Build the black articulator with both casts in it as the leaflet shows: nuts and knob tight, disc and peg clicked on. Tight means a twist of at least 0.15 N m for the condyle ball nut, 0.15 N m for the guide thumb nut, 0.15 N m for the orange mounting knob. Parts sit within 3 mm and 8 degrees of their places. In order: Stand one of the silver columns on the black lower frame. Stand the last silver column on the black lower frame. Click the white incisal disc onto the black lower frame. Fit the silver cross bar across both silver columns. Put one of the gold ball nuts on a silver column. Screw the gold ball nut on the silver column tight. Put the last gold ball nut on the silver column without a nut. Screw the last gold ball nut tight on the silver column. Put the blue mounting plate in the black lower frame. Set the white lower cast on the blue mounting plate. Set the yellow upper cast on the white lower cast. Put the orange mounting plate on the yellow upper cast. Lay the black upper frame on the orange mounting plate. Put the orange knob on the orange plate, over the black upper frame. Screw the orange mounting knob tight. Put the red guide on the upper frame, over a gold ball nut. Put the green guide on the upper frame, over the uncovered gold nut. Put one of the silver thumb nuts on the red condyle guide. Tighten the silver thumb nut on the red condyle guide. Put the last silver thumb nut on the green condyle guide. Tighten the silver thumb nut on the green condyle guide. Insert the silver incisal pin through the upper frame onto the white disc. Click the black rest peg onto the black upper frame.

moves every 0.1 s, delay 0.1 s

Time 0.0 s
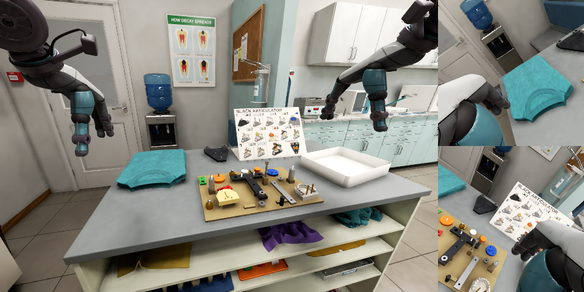C520 R588524357500600499474501597119t521486652i530630654m506630655e665541278 L427533348500600500525500403119t522514652i530370654m506370654e355529253 E486520

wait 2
Ri501500500m501500500
Ri503500500m502500500
Rm503500500
Ri502501500
hold
Ri501500500
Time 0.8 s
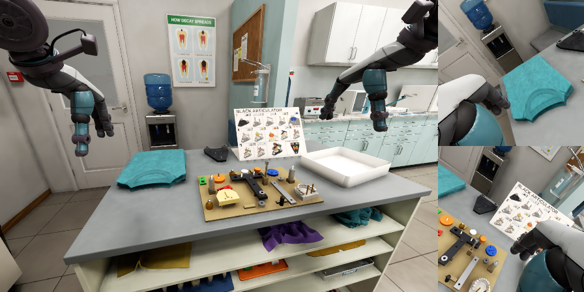C520 R588524358500600499474501597119t521486652i533630653m509630655e665541278 L427533348500600500525500403119t522514652i530370654m506370654e355529253 E486520

hold
Ri500497501
Rt500503501i500494501m500496500
Rt500507501i500491501m500493500
Rt500510501i500490500m500490500
Rt500510501i500490500m500490500
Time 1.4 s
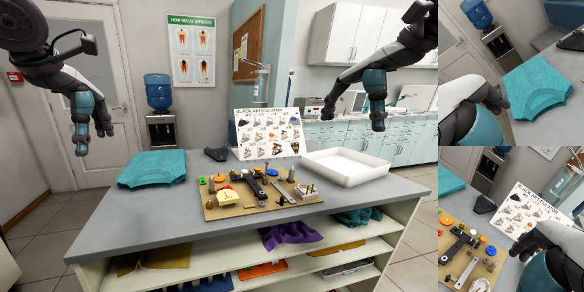C520 R588524358500600499474501597111t521492653i533621655m509625654e665541278 L427533348500600500525500403119t522514652i530370654m506370654e355529253 E486520

Rt500510500i500490500m500489500
Rt500510500i500490500m500489500
Rt500510500i500490500m500489500
Rt500510500i500490500m500490500
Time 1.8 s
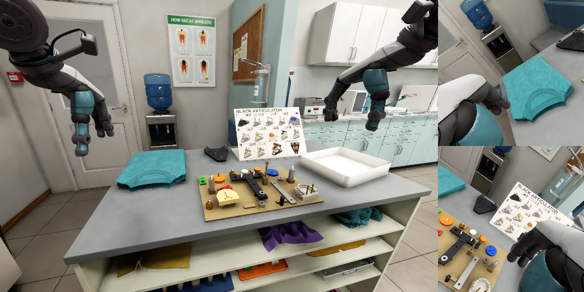C520 R588524358500600499474501597084t522505653i533608655m509611654e665541278 L427533348500600500525500403119t522514652i530370654m506370654e355529253 E486520

Rt500510500i500490500m500490500
Rt500510500i500489500m500489500
Rt500509500i500489500m500489500
Rt500509500i500489500m500489500
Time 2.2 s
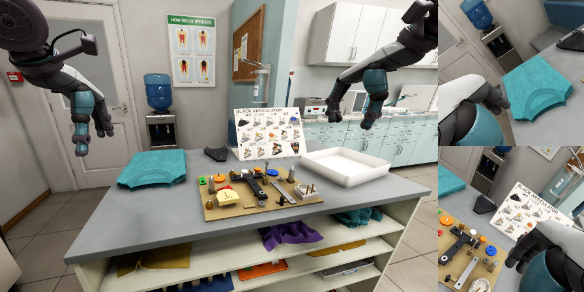C520 R588524358500600499474501597058t521517654i533594655m509597655e665541278 L427533348500600500525500403119t522514652i530370654m506370654e355529253 E486520

Rt500509500i500494500m500489500
Rt500510500i500494500m500495500
Rt500509500m500495500
Rt500506499i500494499m500496499
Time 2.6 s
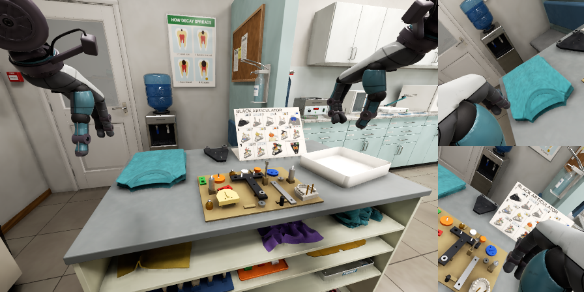C520 R588524358500600499474501597037t521528654i533585655m509586655e665541278 L427533348500600500525500403119t522514652i530370654m506370654e355529253 E486520

Rt500500499i500499500m500498500
Rt500501500
Ri500502500
hold
hold
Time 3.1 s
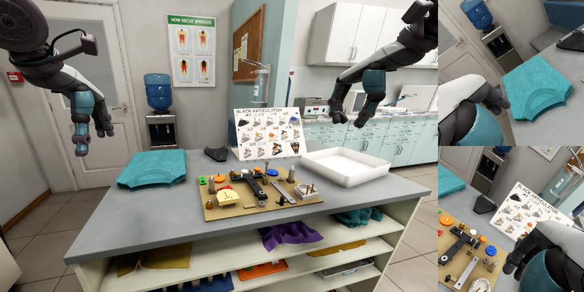C520 R588524358500600499474501597031t522532653i533583655m509583655e665541278 L427533348500600500525500403119t522514652i530370654m506370654e355529253 E486520

R500499500 L500499500
R500496500e499499502 L500496500e501503504
R500490499e498496505 L501490499e503505508
R500484499e497492506 L501484499e506504509
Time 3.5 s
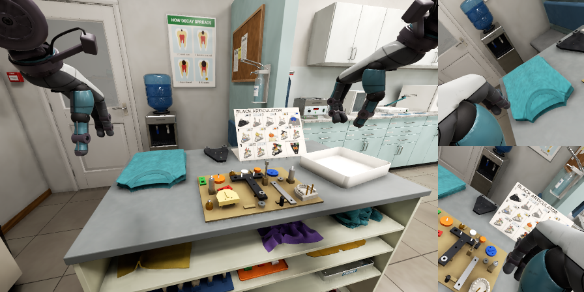C520 R588523358500600500474500597030t522533653i533583654m509584655e665542279 L427533348500600500525500403119t522514652i530370654m506370654e355530254 E486520

R500479499e495490508 L500479500e507500510
R500477499e494489510 L500476500e507496509
R500480500e495489507 L501480500500500501500e506493507
R500480500e497486504 L501480500e505490505
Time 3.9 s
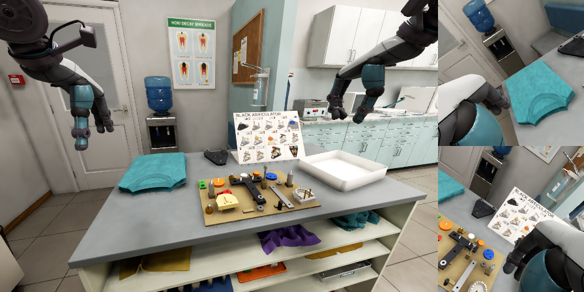C520 R587521359500600500474500597030t522533653i533583654m509584655e663544283 L427530349501600501525501403119t522514652i530370654m506370654e357536260 E486520

R500479500501500500500e497484503 L500479500e505488504
R500477499e497483503 L500477500e505487503
R500478500e497482502 L500478500e504486502
R500476500e497479503 L500476500501500500500e505485503
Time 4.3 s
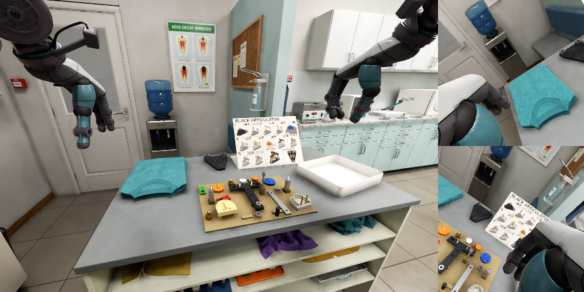C520 R587521361500600500474499597030t522533653i533583654m509584655e661547287 L426530351500600501525501403119t522514652i530370654m506370654e359540264 E486520

R500477500e497480503 L500476500e504485502
R500480500e498483502 L501481500e504486502
R500482500e498484502 L501482500e504486502
R500483500e498485501 L500483500e504487502
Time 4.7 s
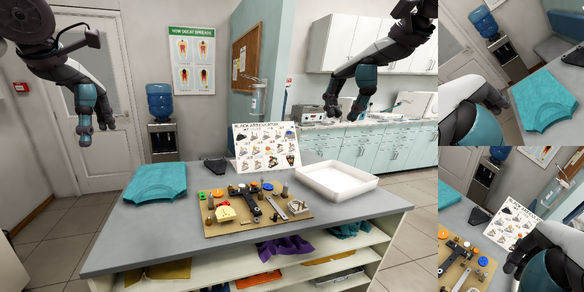C520 R586521363500600500474500597030t522533653i533583654m509584655e659547290 L426530353500600502525501403119t522514652i530370654m506370654e360542266 E486520

R500480499e498483501 L500480500e504486502
R500482499e499483500 L500481500e504486501
R500479500e498481500 L500479499e505484501
R500476500e498478500 L500476499e505482501
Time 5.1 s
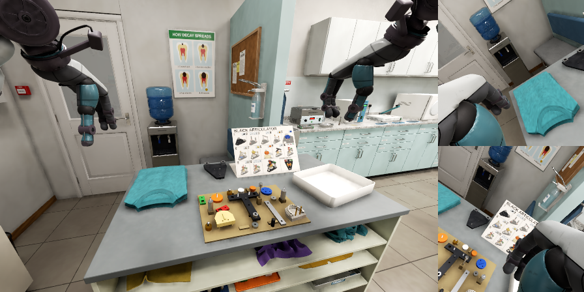C520 R586521365500600500474500597030t522533653i533583654m509584655e658549292 L425530355500600502525501403119t522514652i530370654m506370654e361545269 E486520

R500477500e499477499 L500478500e505483501
R500482500e499481498 L500482500e505486501
R500482501e498482499 L500481500e506487501
R500481501e499479497 L500481501e507486500
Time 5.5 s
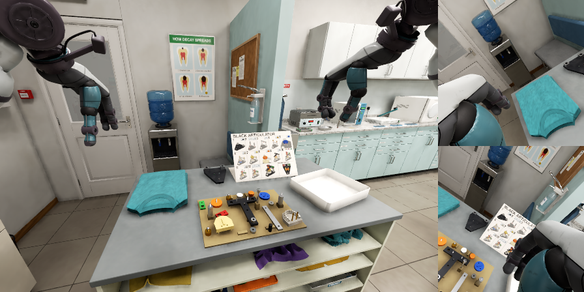C520 R585522368500600500474500597030t522533653i533583654m509584655e656550295 L424531358500600502525501403119t522514652i530370654m506370654e362549273 E486520

R500486501e502479493 L500487502e506488498
R500494501499500500500e501487495 L500495502499500500500e506497501
R500500502 L500501501e506505504
R500502502 L500503502
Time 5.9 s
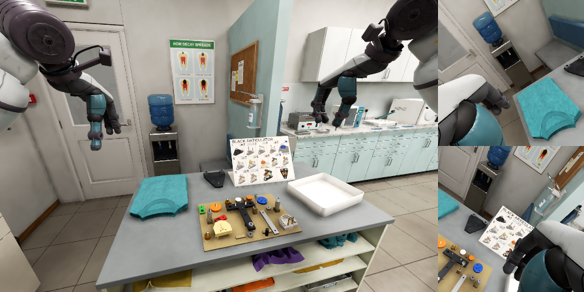C520 R584527372500600499474500597030t522533653i533583654m509584655e656552298 L423536363501600501525501403119t522514652i530370654m506370654e364554277 E486520

hold
hold
L500498498
hold
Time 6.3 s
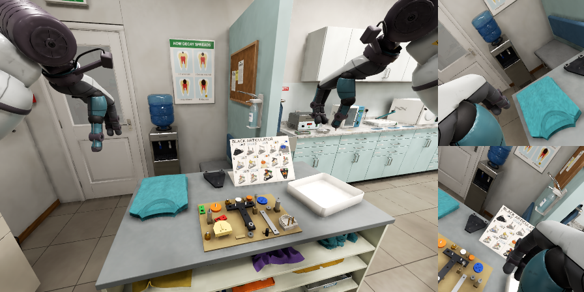C520 R584528372500600499474501597030t522533653i533583654m509584655e656552297 L423537363501600501525500403119t522514652i530370654m506370654e365555277 E486520

hold
B501502499
B502505498
B504507497
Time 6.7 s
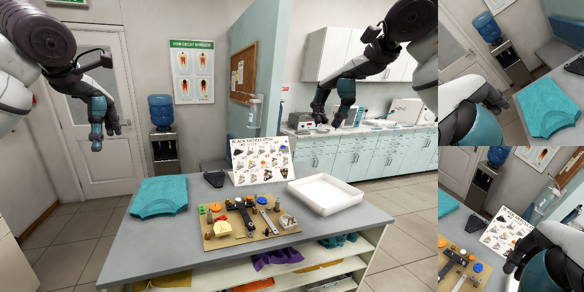C520 R584527372500600499474500597030t522533653i533583654m509584655e655552297 L423537363500600501525501403119t522514652i530370654m506370654e364555277 E486520

B505509496
R498499500 B506511495
B507514494
B508516493
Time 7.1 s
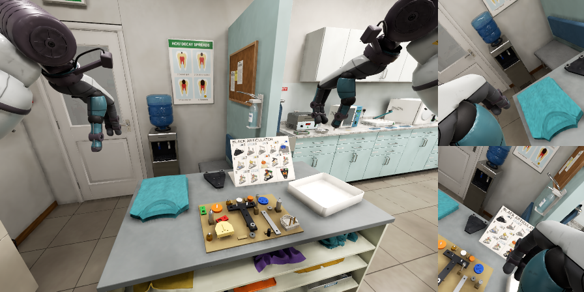C520 R584527372500600499474500597030t522533653i533583654m509584655e656552297 L423537363500600501525501403119t522514652i530370654m506370654e365555277 E486520

B509518491
B510520490
B511522490
B512524489
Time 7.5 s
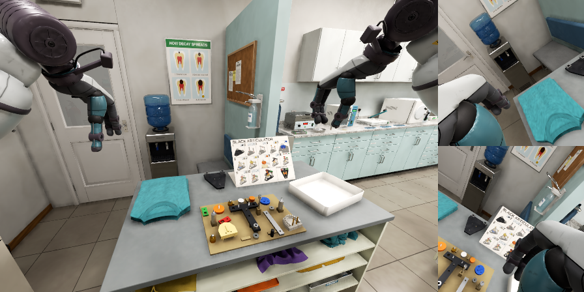C520 R584527372500600500474500597030t522533653i533583654m509584655e656552298 L423537363500600501525501403119t522514652i530370654m506370654e365555277 E486520

B513526488
B515527487
B516529487
B516531486
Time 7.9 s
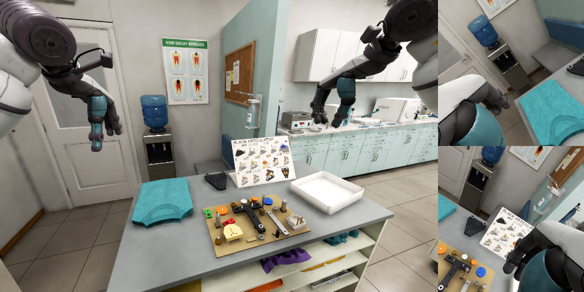C520 R584527372500600500474500597030t522533653i533583654m509584655e657552298 L423537363500600501525501403119t522514652i530370654m506370654e366555276 E486520

B516533485
B517534484
B519535484
B520537483
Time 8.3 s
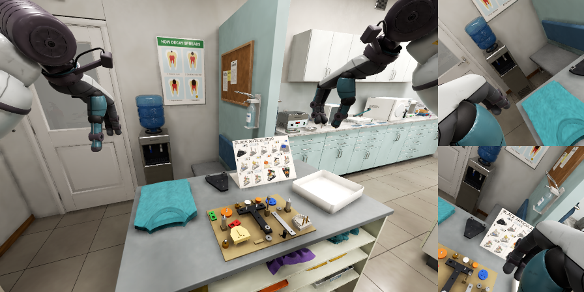C520 R584527372500600500474500597030t522533653i533583654m509584655e657552298 L423537363500600501525501403119t522514652i530370654m506370654e366555276 E486520

B520538483
B520539482
B521540482
B521541481
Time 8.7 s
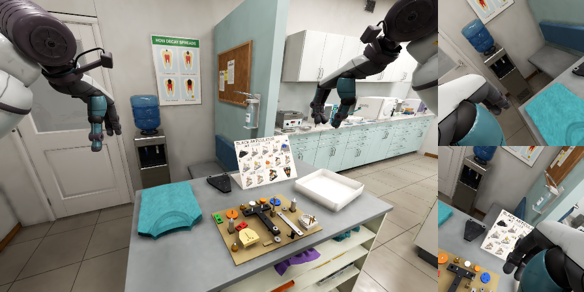C520 R584527372500600499474500597030t522533653i533583654m509584655e657552297 L423537363500600501525500403119t522514652i530370654m506370654e366555276 E486520

B522541481
B522542480
B522542480
B522543480
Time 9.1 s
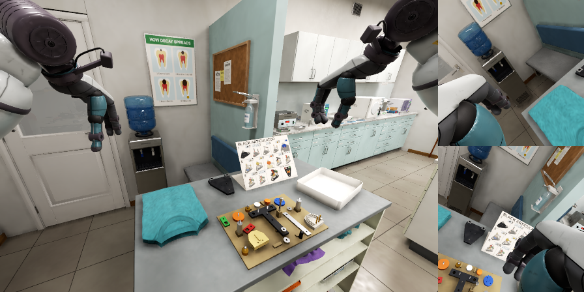C520 R584527372500600500474500597030t522533653i533583654m509584655e657552298 L423537363500600501525501403119t522514652i530370654m506370654e366555276 E486520

B523543481
B523543480
B523543480
B523543480
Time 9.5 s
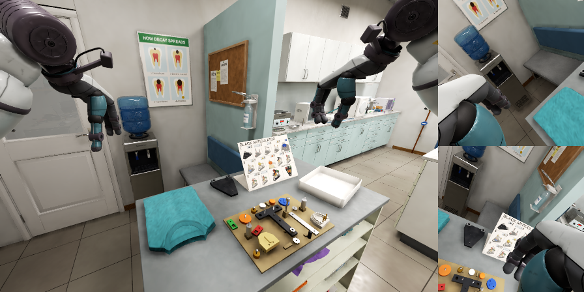C520 R584527372500600500474500597030t522533653i533583654m509584655e657552298 L423537363500600501525501403119t522514652i530370654m506370654e366555276 E486520

B523543480
B522543480
B522542481
B522542481
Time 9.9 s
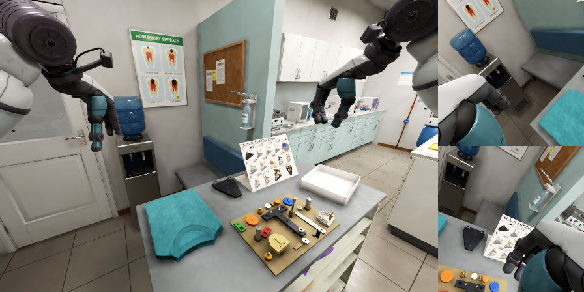C520 R584527372500600500474500597030t522533653i533583654m509584655e657552298 L423537363500600501525500403119t522514652i530370654m506370654e366555276 E486520

B521541481
B521540481
B520539482
B520538483
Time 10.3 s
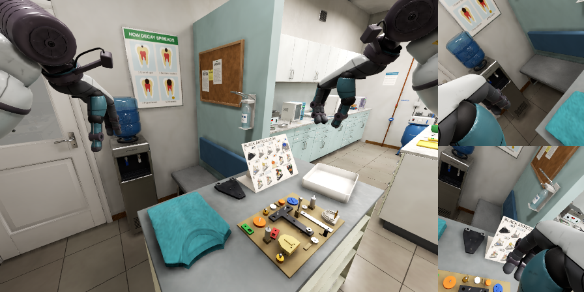C520 R584527372500600500474500597030t522533653i533583654m509584655e657552298 L423537363500600501525500403119t522514652i530370654m506370654e366555276 E486520

B519537483
B519535484
B518534484
B517533485
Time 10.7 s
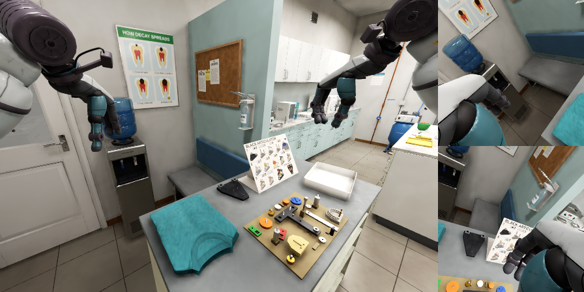C520 R584527372500600500474500597030t522533653i533583654m509584655e657552298 L423537363500600501525501403119t522514652i530370654m506370654e366555276 E486520

B516531486
B515529487
B514528487
B513526488
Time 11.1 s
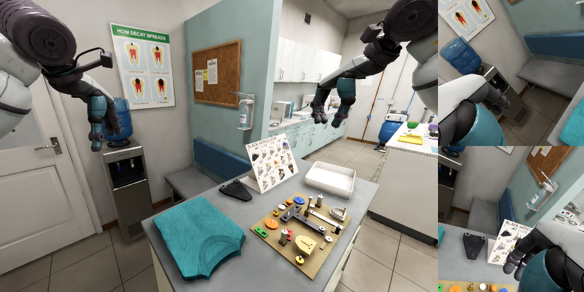C520 R584527372500600500474500597030t522533653i533583654m509584655e657552298 L423537363501600501525500403119t522514652i530370654m506370654e366555276 E486520

B513524489
B512522490
B510520490
B509518491
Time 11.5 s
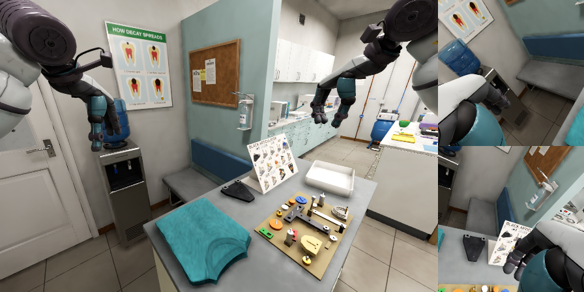C520 R584527372500600500474500597030t522533653i533583654m509584655e656552297 L423537363501600501525500403119t522514652i530370654m506370654e366555276 E486520

B508516493
B507514494
B506512495
B505509496
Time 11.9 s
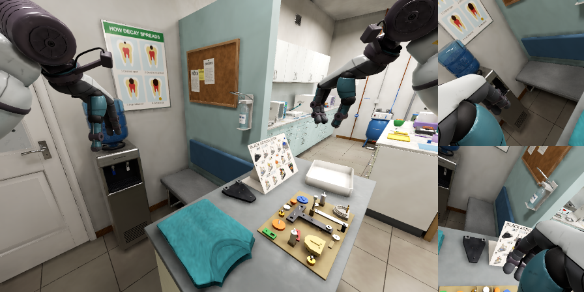C520 R584527372500600500474500597030t522533653i533583654m509584655e656552297 L423537363501600501525501403119t522514652i530370654m506370654e365555277 E486520

B503507497
B502504498
hold
B502502499
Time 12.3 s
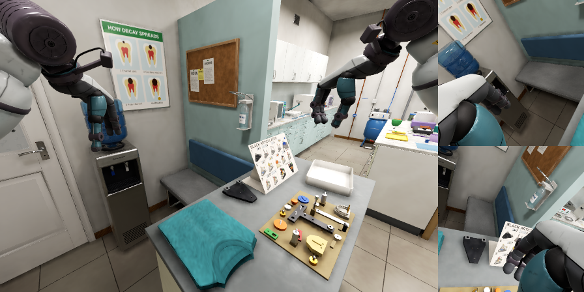C520 R584527372500600499474500597030t522533653i533583654m509584655e656552297 L423537363501600501525500403119t522514652i530370654m506370654e365555277 E486520

B506506496
B513511493
B520516490
B525521487
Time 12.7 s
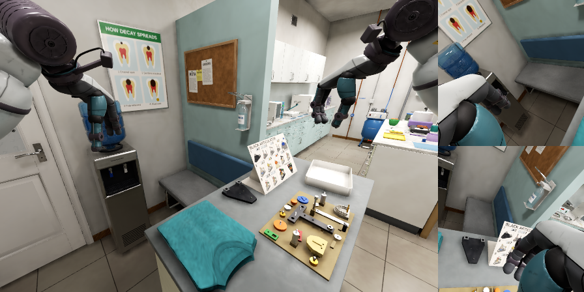C520 R584527372499600500474500597030t522533653i533583654m509584655e655553298 L423536363500600501525501403119t522514652i530370654m506370654e364555277 E486520

B530525484
B535529481
B540532480
B543535478
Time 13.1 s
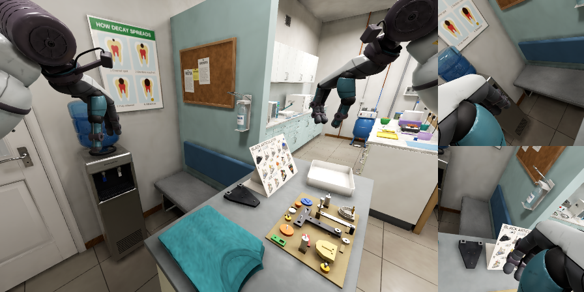C520 R584527372499600500474500597030t522533653i533583654m509584655e657552297 L423536363500600501525501403119t522514652i530370654m506370654e366555275 E486520

B545537476
B547538475
B548539475
B548539475
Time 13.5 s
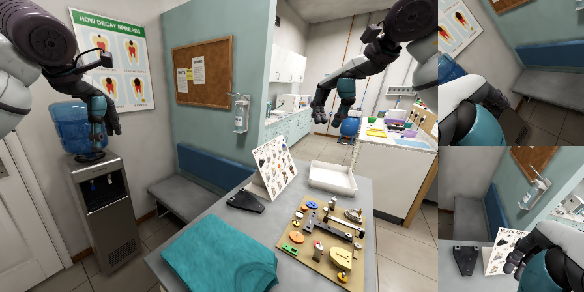C520 R584527372500600500474500597030t522533653i533583654m509584655e657552297 L423537363500600501525501403119t522514652i530370654m506370654e367555274 E486520

B547538475
B545536476
B543534478
B540532479
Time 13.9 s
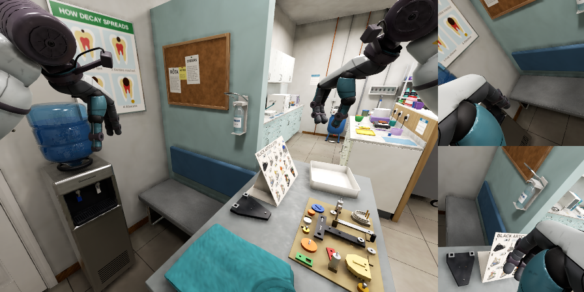C520 R584527372500600500474500597030t522533653i533583654m509584655e657552297 L423537363501600501525500403119t522514652i530370654m506370654e367555274 E486520

B535529481
B530525484
B525521487
B520516490
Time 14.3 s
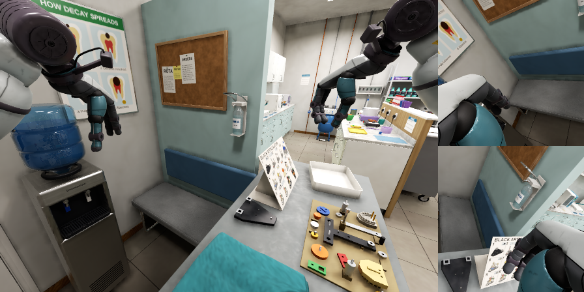C520 R584527372500600499474501597030t522533653i533583654m509584655e657552296 L423537363501600500525500403119t522514652i530370654m506370654e366555275 E486520

B513511493
B507506496
hold
hold
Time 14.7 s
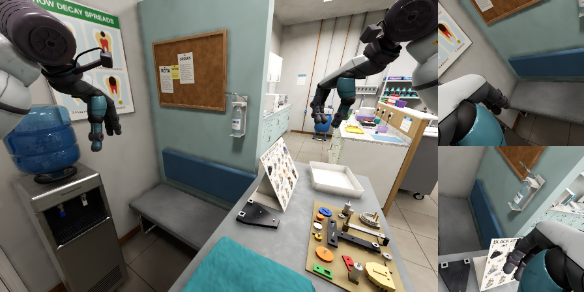C521 R584527372500600499474501597030t522533653i533583654m509584655e656552297 L423537363501600500525500403119t522514652i530370654m506370654e365555276 E486520

hold
hold
hold
hold
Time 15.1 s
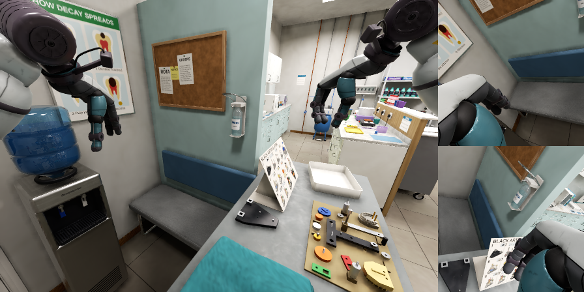C520 R584527372500600500474500597030t522533653i533583654m509584655e655552297 L423537363500600501525501403119t522514652i530370654m506370654e364555277 E486520

E490508
E465527
E431553
E402575
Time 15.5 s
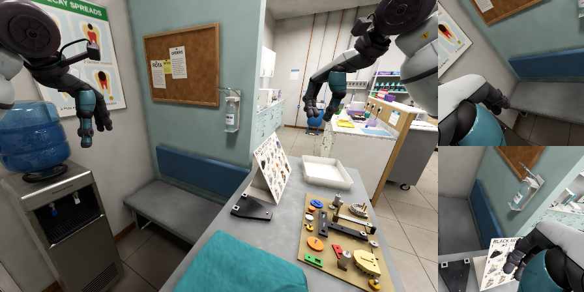C523 R574526377500600499468500595030t522533653i533583654m509584655e651551307 L415535357500600501531501405119t522514652i530370654m506370654e362554268 E482523

E391584
E401576
E431553
hold
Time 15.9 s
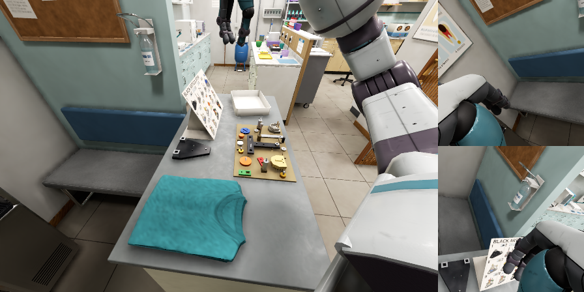C542 R508519394500600499433500574030t522533653i533583654m509584655e606544360 L370528311500600501567501425119t522514652i530370654m506370654e357547208 E458542

hold
hold
hold
hold
hold
